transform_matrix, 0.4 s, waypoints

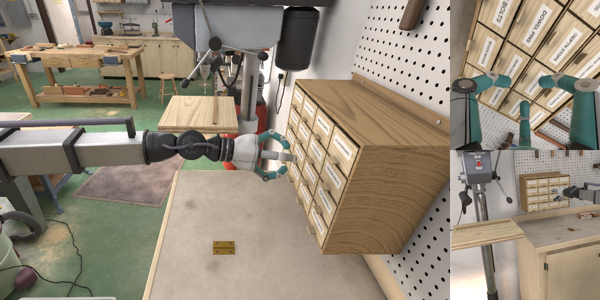R 129 -920 285, 2 -99 -15, 3 -15 99, 50, tips 0 -33 134, 28 17 134, -29 16 133. Camera -362 -738 606, 85 -3 -52, -2 -100 3
matrix: 0.999 0.028 0.017 0.129 0.021 -0.148 -0.989 -0.920 -0.025 0.989 -0.149 0.285; gripper: 0.050; thumb: 0.000 -0.033 0.134; index: 0.028 0.017 0.134; middle: -0.029 0.016 0.133

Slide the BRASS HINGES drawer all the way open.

matrix: 1.000 0.002 0.003 0.123 0.004 -0.154 -0.988 -0.926 -0.001 0.988 -0.154 0.186; gripper: 0.049; thumb: 0.000 -0.032 0.134; index: 0.029 0.016 0.133
